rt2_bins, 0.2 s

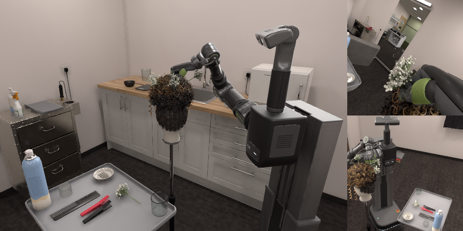R 395 -272 1334, 33 6 -94, 85 -45 27, 0, tips 16 46 112, 21 56 111, 6 50 63, -12 48 56, -26 45 52. Camera 575 768 1601, -16 -92 -37, -99 17 0

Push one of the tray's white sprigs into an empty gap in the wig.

0 128 127 127 128 128 128 255 128 129 128 129 127 127 128 128 128 128 128 128 128 128 128
